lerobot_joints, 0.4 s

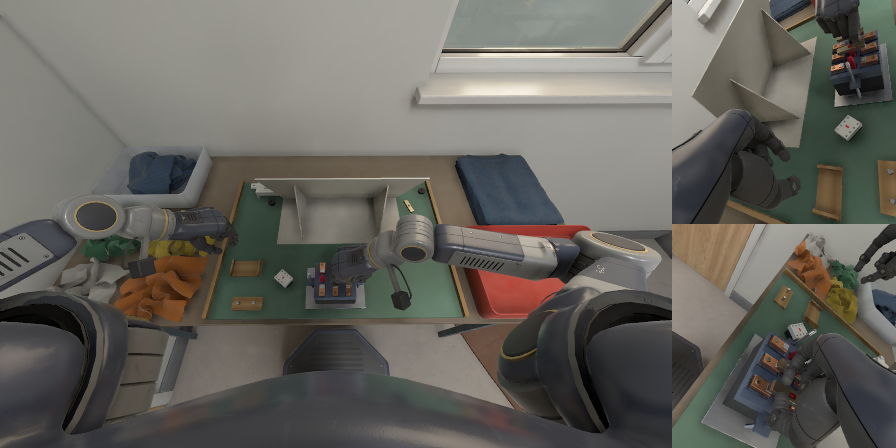R joints 52 65 -113 122 66 -51 -17, 282 -31 906, 2 -2 -100, 1 100 -2, 3, tips 18 33 107, 19 58 108, 7 45 63, -10 42 56, -22 42 51. L joints 96 95 -106 120 112 -44 -45, 340 266 987, 0 0 -100, -57 82 0, 9, tips 15 -29 125, 15 -64 126, 6 -43 74, -10 -41 66, -21 -39 60. Torso joints 626. Base. Head 0 58. Camera 101 1 1473, 53 0 -85, 0 -100 0
{"right_j1.pos": 51.6, "right_j2.pos": 64.7, "right_j3.pos": -112.5, "right_j4.pos": 121.7, "right_j5.pos": 65.6, "right_j6.pos": -50.8, "right_j7.pos": -16.6, "right_grip.pos": 3, "right_thumb_x.pos": 18.2, "right_thumb_y.pos": 33.2, "right_thumb_z.pos": 106.8, "right_index_x.pos": 18.8, "right_index_y.pos": 57.6, "right_index_z.pos": 108.3, "right_middle_x.pos": 6.5, "right_middle_y.pos": 45.1, "right_middle_z.pos": 62.7, "right_ring_x.pos": -10.4, "right_ring_y.pos": 42.2, "right_ring_z.pos": 56.2, "right_little_x.pos": -21.9, "right_little_y.pos": 41.7, "right_little_z.pos": 51.1, "left_j1.pos": 95.8, "left_j2.pos": 94.8, "left_j3.pos": -106.1, "left_j4.pos": 120.2, "left_j5.pos": 112.5, "left_j6.pos": -43.7, "left_j7.pos": -45.1, "left_grip.pos": 10, "left_thumb_x.pos": 14.9, "left_thumb_y.pos": -29.4, "left_thumb_z.pos": 124.8, "left_index_x.pos": 15.1, "left_index_y.pos": -64.2, "left_index_z.pos": 125.7, "left_middle_x.pos": 5.8, "left_middle_y.pos": -43.2, "left_middle_z.pos": 73.8, "left_ring_x.pos": -9.5, "left_ring_y.pos": -40.7, "left_ring_z.pos": 66.4, "left_little_x.pos": -20.9, "left_little_y.pos": -39.4, "left_little_z.pos": 59.6, "t1.pos": 626.5, "forward.pos": 0.0, "left.pos": 0.0, "turn_left.pos": 0.0, "pan.pos": -0.1, "tilt.pos": 58.1}

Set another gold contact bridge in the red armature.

{"right_j1.pos": 51.8, "right_j2.pos": 64.6, "right_j3.pos": -112.8, "right_j4.pos": 121.3, "right_j5.pos": 65.6, "right_j6.pos": -50.5, "right_j7.pos": -17.1, "right_grip.pos": 0, "right_thumb_x.pos": 18.2, "right_thumb_y.pos": 38.2, "right_thumb_z.pos": 104.8, "right_index_x.pos": 19.8, "right_index_y.pos": 51.6, "right_index_z.pos": 105.3, "right_middle_x.pos": 6.5, "right_middle_y.pos": 44.3, "right_middle_z.pos": 63.2, "right_ring_x.pos": -10.6, "right_ring_y.pos": 42.4, "right_ring_z.pos": 56.1, "right_little_x.pos": -21.3, "right_little_y.pos": 40.9, "right_little_z.pos": 51.7, "left_j1.pos": 95.7, "left_j2.pos": 94.8, "left_j3.pos": -106.1, "left_j4.pos": 120.2, "left_j5.pos": 112.5, "left_j6.pos": -43.7, "left_j7.pos": -45.1, "left_grip.pos": 10, "left_thumb_x.pos": 14.9, "left_thumb_y.pos": -29.6, "left_thumb_z.pos": 124.7, "left_index_x.pos": 14.9, "left_index_y.pos": -64.0, "left_index_z.pos": 125.7, "left_middle_x.pos": 5.7, "left_middle_y.pos": -43.3, "left_middle_z.pos": 74.0, "left_ring_x.pos": -9.5, "left_ring_y.pos": -40.7, "left_ring_z.pos": 66.4, "left_little_x.pos": -20.7, "left_little_y.pos": -39.5, "left_little_z.pos": 59.7, "t1.pos": 626.5, "forward.pos": -0.1, "left.pos": 0.0, "turn_left.pos": 0.0, "pan.pos": -0.1, "tilt.pos": 58.1}
